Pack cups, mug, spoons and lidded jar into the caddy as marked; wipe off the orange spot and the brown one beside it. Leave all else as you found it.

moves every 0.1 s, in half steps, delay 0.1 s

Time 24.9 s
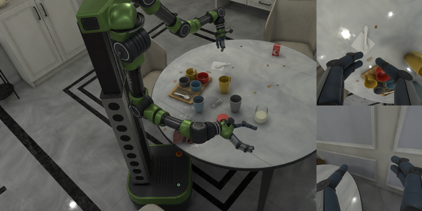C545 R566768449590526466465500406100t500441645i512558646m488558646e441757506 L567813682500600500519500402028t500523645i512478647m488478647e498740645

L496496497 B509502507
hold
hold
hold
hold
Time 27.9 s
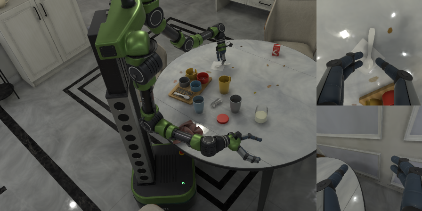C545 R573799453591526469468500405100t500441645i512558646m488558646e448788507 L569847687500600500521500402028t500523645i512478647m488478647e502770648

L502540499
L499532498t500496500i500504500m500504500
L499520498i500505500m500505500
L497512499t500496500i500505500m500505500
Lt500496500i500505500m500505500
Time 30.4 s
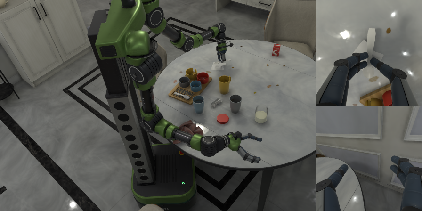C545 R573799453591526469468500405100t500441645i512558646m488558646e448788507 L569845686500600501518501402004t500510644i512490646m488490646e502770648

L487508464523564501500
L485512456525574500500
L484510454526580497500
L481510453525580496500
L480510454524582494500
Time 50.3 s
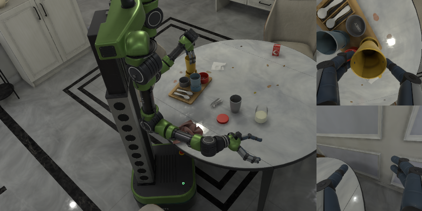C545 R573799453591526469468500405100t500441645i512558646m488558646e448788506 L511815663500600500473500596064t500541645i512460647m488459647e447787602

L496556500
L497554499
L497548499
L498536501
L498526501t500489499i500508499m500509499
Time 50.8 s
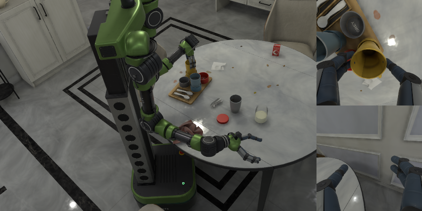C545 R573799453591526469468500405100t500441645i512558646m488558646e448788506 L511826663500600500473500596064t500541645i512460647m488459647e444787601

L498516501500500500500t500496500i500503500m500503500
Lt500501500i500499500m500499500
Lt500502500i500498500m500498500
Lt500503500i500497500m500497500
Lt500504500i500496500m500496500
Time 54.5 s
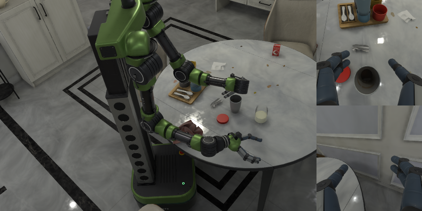C545 R573799453591526469468500405100t500441645i512558646m488558646e448788507 L567822579464577553583500556090t500554645i512447647m488447647e498777587

L527516453514532508500
L513516474509524504500
L506512490505514502500
hold
hold
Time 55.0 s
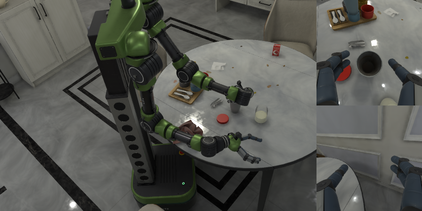C545 R573799453591526469468500405100t500441645i512558646m488558646e448788507 L572825571472570565592500540090t500554645i512447647m488447647e503772579

hold
hold
R498498501 L499520503
L499540503
L499554503
L499554503t500496500i500504500m500504500
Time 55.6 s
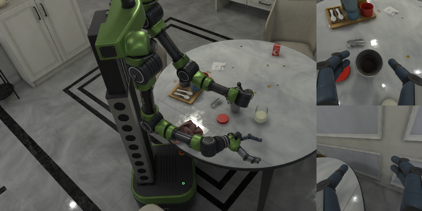C545 R573799453591526469468500405100t500441645i512558646m488558646e448788507 L572829571472570565592500539090t500554645i512447647m488447647e503771578

L498546501t500488500i500512500m500512500
L496536502t500488500m500512500
L496520502t500488500i500512500m500512500
Li500505500m500505500
Lt500483497i500512498m500512498
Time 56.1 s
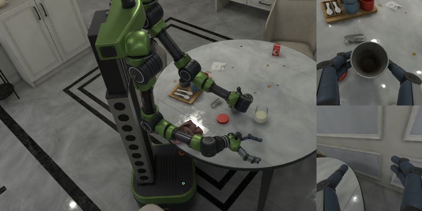C545 R573799453591526469468500405100t500441645i512558646m488558646e448788507 L572837571472570566592500539064t500541645i512460647m488460647e506769576

L498500501t500478496i500516498m500516498
Lt500481496i500515498m500514498
Lt500483497i500516498m500515498
Lt500485498i500514499m500513499
L497488504t500488499i500512499m500511499
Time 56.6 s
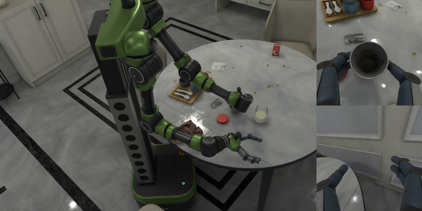C545 R573799453591526469468500405100t500441645i512558646m488558646e448788507 L572837571472570565592500539061t500539645i512460646m488461646e506769576

L493466508t500489499i500511499m500510499
L478442521
L452426542t500489499i500510499m500509499
L428422564501500502500
L409424579
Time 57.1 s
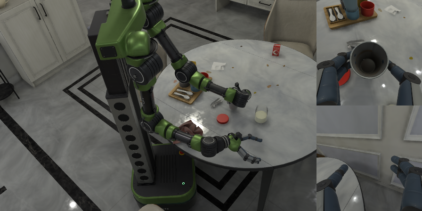C545 R574799453591526469468500405100t500441645i512558646m488558646e448788507 L568828574473571565592500539061t500539645i512460647m488461647e500774581

L402428588504500503500
L399432590
L397434591
L397436591504498503500
L395438592
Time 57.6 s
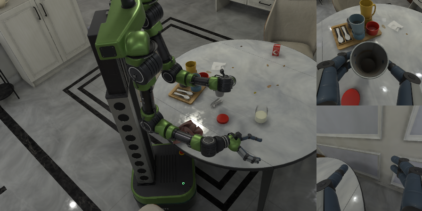C545 R573799453591526469468500405100t500441645i512558646m488558646e448788506 L549814591473570565592500539061t500539645i512460647m488461647e480785596

L396442593
L394446594
L393452597504498503500
L393458597
L392466598
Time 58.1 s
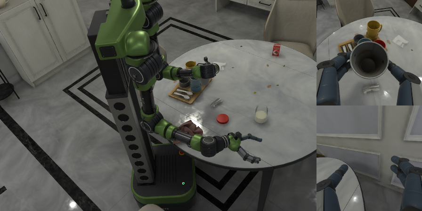C545 R573799453591526469468500405100t500441645i512558646m488558646e448788506 L528803610471570566592501539061t500539645i512460647m488461647e460788610

L393474600
L391486601
L395504600
L402528599
L419556590500500500500
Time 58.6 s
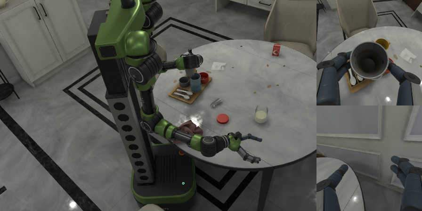C545 R573799453591526469468500405100t500441645i512558646m488558646e448788506 L507800631471569566592501540061t500539645i512460647m488461647e435784624

L442586573499502498500
L466598550496502497500
L483592527
L493566513498502496500
L497536504
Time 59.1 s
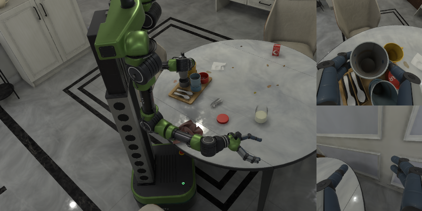C545 R573799453591526469468500405100t500441645i512558646m488558646e448788506 L497816643472570565592501539061t500539645i512460647m488461647e415776624

hold
L498504501
hold
hold
hold
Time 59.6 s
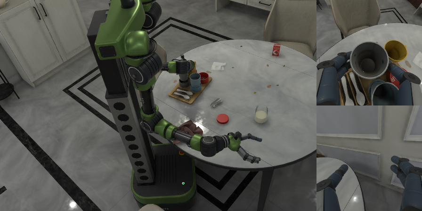C545 R573799453591526469468500405100t500441645i512558646m488558646e448788506 L497820643473570566592500539061t500539645i512460647m488461647e414775625

hold
L500498500
L502498499
hold
hold
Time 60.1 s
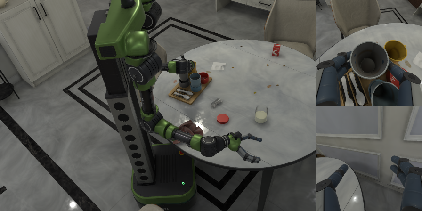C545 R573799453591526469468500405100t500441645i512558646m488558646e448788506 L497820643473570566592500539061t500539645i512460647m488461647e414775624

hold
hold
L498516501
L498532501
L497546504
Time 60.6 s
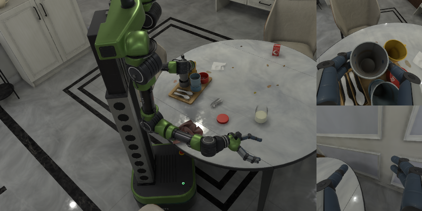C545 R573799453591526469468500405100t500441645i512558646m488558646e448788506 L497821643473570566592500539061t500539645i512460647m488461647e414775624

L498550501
L498548501
L497542499
L498532501
L500524500t500492499i500507499m500507499
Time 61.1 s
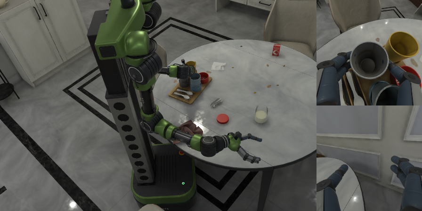C545 R573799453591526469468500405100t500441645i512558646m488558646e448788506 L497830644473570566592500539061t500539645i512460647m488461647e415776624

L500514500t500497500i500502500m500502500
Lt500501500i500499500m500499500
Lt500502500i500498500m500498500
Lt500503500i500497500m500497500
Lt500504500i500496500m500496500
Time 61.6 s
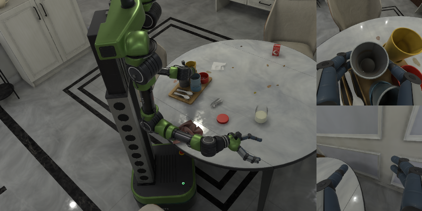C545 R573799453591526469468500405100t500441645i512558646m488558646e448788506 L497833644473570566592500539065t500542645i512459647m488460647e415776624

Lt500509500i500492500m500491500
hold
Lt500505500
hold
hold
